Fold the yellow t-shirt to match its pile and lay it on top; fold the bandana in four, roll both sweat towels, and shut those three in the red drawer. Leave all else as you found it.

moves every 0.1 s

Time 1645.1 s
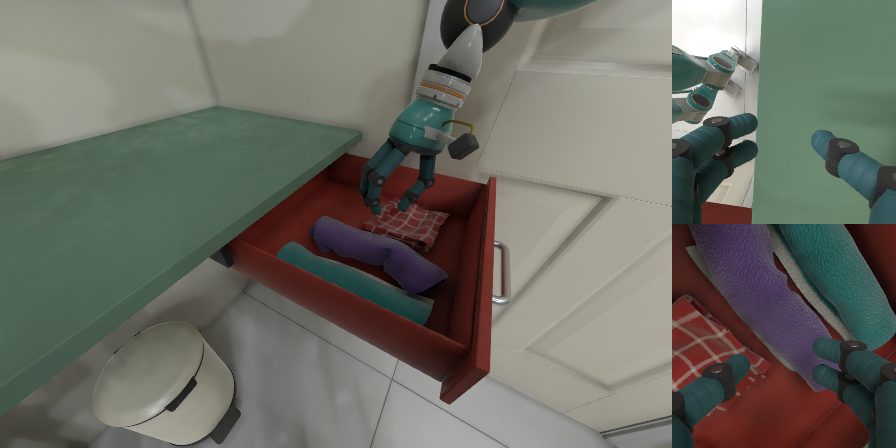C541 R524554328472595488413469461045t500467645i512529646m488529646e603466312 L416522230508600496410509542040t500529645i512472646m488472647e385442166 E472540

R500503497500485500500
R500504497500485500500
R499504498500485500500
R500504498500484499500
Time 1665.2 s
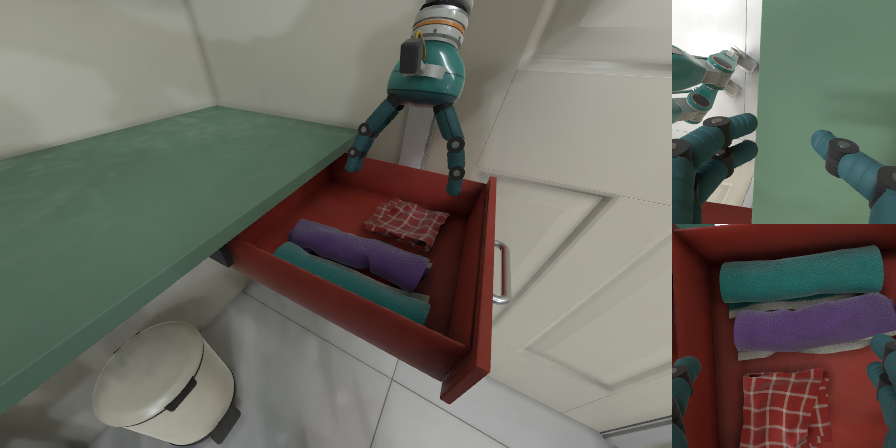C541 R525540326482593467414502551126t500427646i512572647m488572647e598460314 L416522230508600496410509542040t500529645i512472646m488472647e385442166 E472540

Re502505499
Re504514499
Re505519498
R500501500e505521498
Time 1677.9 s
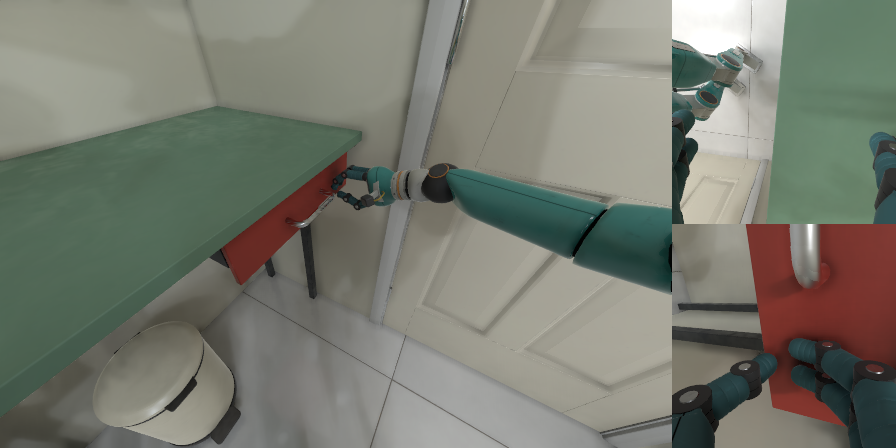C540 R506577373423537552469407521009t500486645i512512646m488512646e585536279 L422517230508600496410508542126t500575646i512426647m488425646e385441167 E472540

R496500502
R496500502
hold
Ri500507503
hold
R497501501i500508503
R502500499
R508500496i500508503
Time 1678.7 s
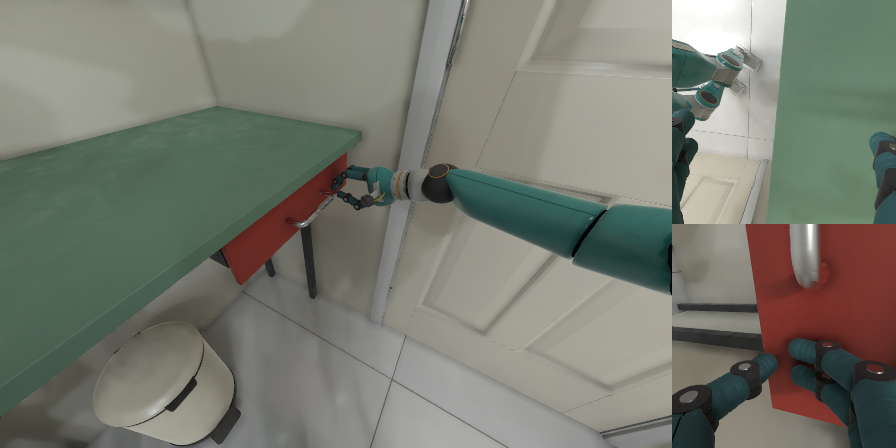C541 R506577372423537551469407521010t500486645i512513647m488512646e585536279 L422517230508600496410508542126t500575646i512426647m488425646e385441167 E472540

R513498494
R515499492i500500501
R514498492i500496498
R512498492i500495498
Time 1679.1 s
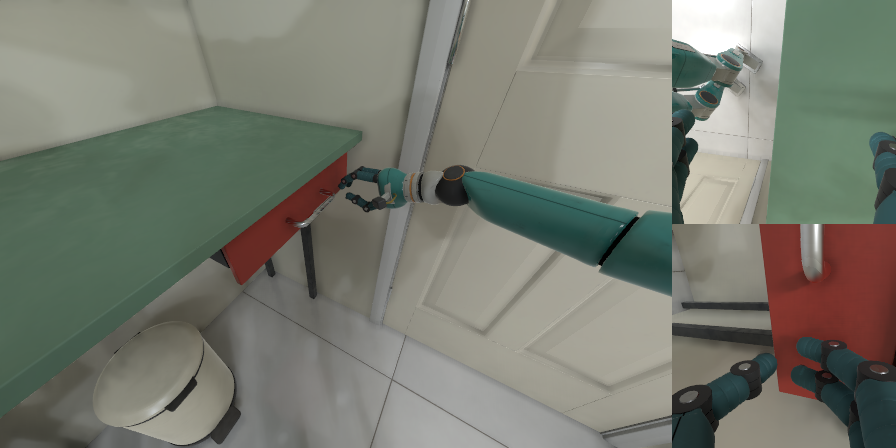C541 R512576369423537552469407521012t500486645i512517648m488512646e591537275 L422517230508600496410508542126t500575646i512426647m488425646e385441167 E472540

R507498495
R502499498
hold
hold
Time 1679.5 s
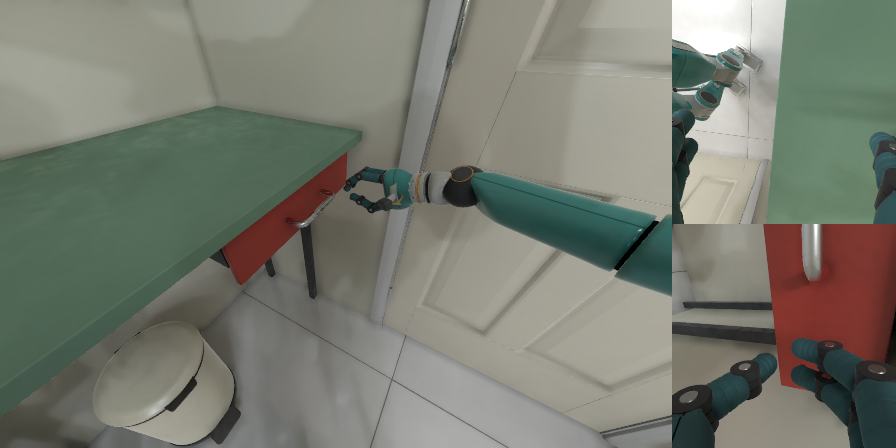C541 R514576368423537552469407521010t500486645i512514647m488512646e593537274 L422517230508600496410508542126t500575646i512426647m488425646e385441167 E472540

R505498496500500499500t500491500i500508500m500509500
R510496492499500498500t500483500i500516500m500518500
R512495490499500498500t500476500i500522500m500524500
R511494490499500498500t500474500i500525500m500525500
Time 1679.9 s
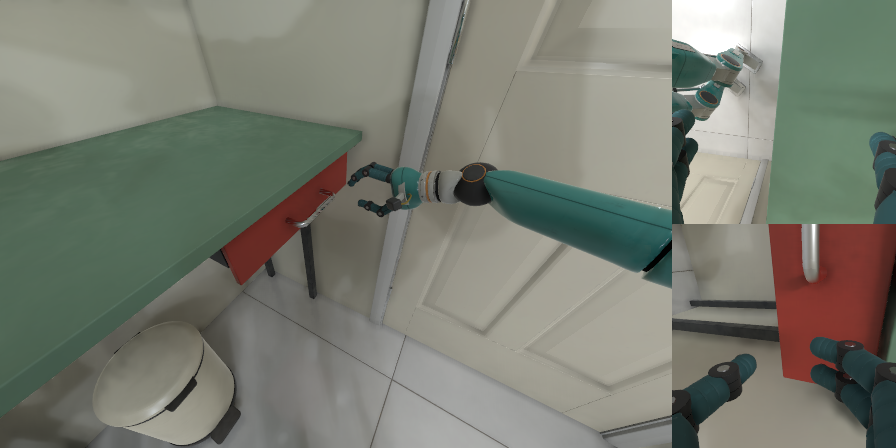C541 R518574365424540551467408522048t500466646i512531647m488532647e598536272 L422517230508600496410508542126t500575646i512426647m488425646e385441167 E472540

R510493491498500498500t500473500i500528500m500527500
R510492491498500498500t500475500i500527500m500528500
R510492491499500498500t500473499i500528499m500524500
R510492491499500498500t500483500i500520499m500518500
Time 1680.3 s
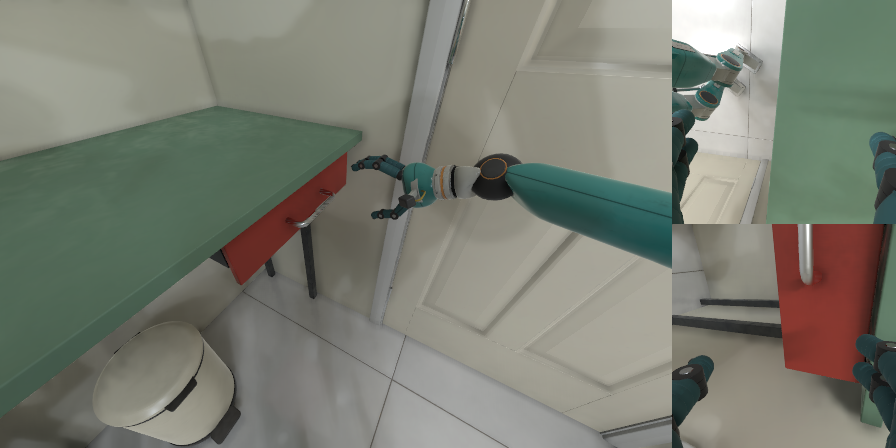C541 R523571361426543551464410524116t500433646i512566647m488564647e605533270 L422517230508600496410509542126t500575646i512426647m488425646e385441167 E472540

R510491491t500489500i500512499m500510500
R510492491498500498500m500507499
R510492491t500497499
R510492491499500498500
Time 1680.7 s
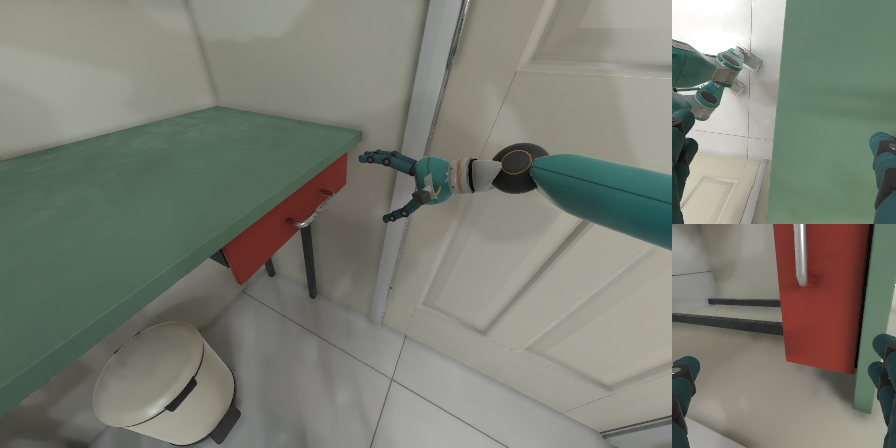C541 R527567357427546550462411526126t500426646i512574647m488573647e611531267 L422517230508600496410509542126t500575646i512426647m488425646e385441167 E472540

R510492491498500498500t500499500
R510492491498499498500
R510492491499499497500
R509493490498500497500
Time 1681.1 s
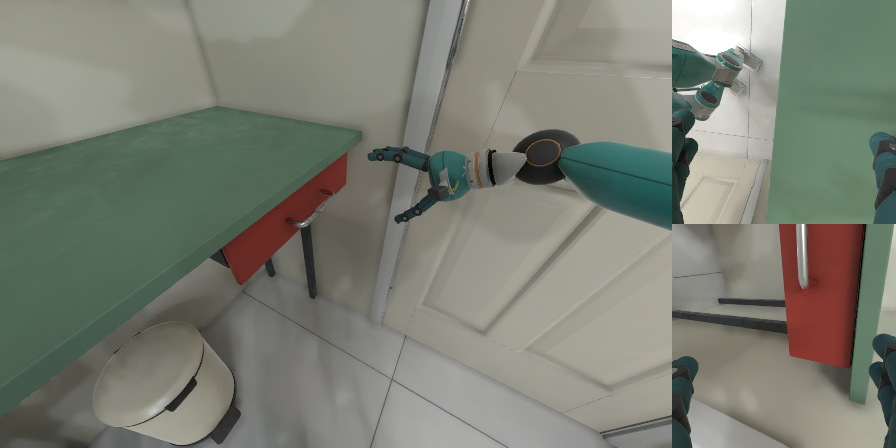C541 R531563353428550548458414528126t500425646i512574647m488574647e616528265 L422517230508600496410509542126t500575646i512426647m488425646e385441167 E472540

R509492490498500498500
R509493489498500498500
R509493490499500497500e508497492
R509493490499500497500
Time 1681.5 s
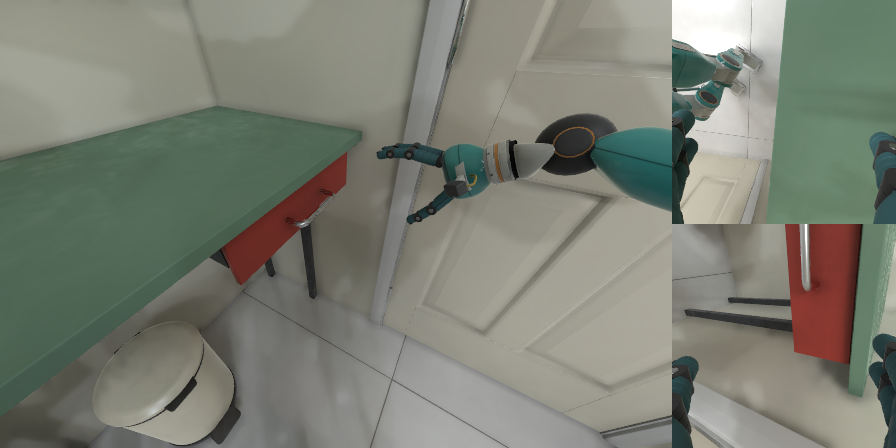C541 R535560348430554547455416530126t500425646i512574647m488574647e621525262 L422517230508600496410509542126t500575646i512426647m488425646e385440167 E472540

R508492489498500498500
R509492489498500498500
R509493489498500498500
R508493490498500498500
